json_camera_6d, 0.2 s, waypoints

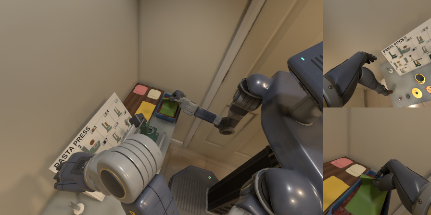R 65 -58 1026, -48 23 85, 19 -91 36, 0, tips 16 38 124, 17 54 126, 7 44 68, -10 41 60, -21 40 54. L -172 174 379, -13 66 74, 96 27 -8, 96, tips 15 12 123, 21 -106 124, 4 -106 125, -13 -107 122, -28 -104 102. Base. Camera 1603, 12 -66 -74
{"right": {"position": [0.065, -0.058, 1.026], "rotation": [-0.857, -0.332, -0.393, 0.190, -0.915, 0.357], "gripper": 0.000, "thumb": [0.016, 0.038, 0.124], "index": [0.017, 0.054, 0.126], "middle": [0.007, 0.044, 0.068], "ring": [-0.010, 0.041, 0.060], "little": [-0.021, 0.040, 0.054]}, "left": {"position": [-0.172, 0.174, 0.379], "rotation": [0.257, -0.701, 0.666, 0.958, 0.274, -0.082], "gripper": 0.096, "thumb": [0.015, 0.012, 0.123], "index": [0.021, -0.106, 0.124], "middle": [0.004, -0.106, 0.125], "ring": [-0.013, -0.107, 0.122], "little": [-0.028, -0.104, 0.102]}, "base": [0.000, 0.000, 0.000]}

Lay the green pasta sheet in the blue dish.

{"right": {"position": [0.069, -0.053, 1.064], "rotation": [-0.845, -0.393, -0.364, 0.179, -0.848, 0.499], "gripper": 0.000, "thumb": [0.016, 0.045, 0.122], "index": [0.018, 0.047, 0.124], "middle": [0.007, 0.044, 0.067], "ring": [-0.010, 0.042, 0.059], "little": [-0.021, 0.040, 0.054]}, "left": {"position": [-0.172, 0.174, 0.379], "rotation": [0.257, -0.701, 0.665, 0.958, 0.274, -0.082], "gripper": 0.096, "thumb": [0.015, 0.012, 0.123], "index": [0.021, -0.106, 0.124], "middle": [0.004, -0.106, 0.125], "ring": [-0.013, -0.107, 0.122], "little": [-0.028, -0.104, 0.102]}, "base": [0.000, 0.000, 0.000]}
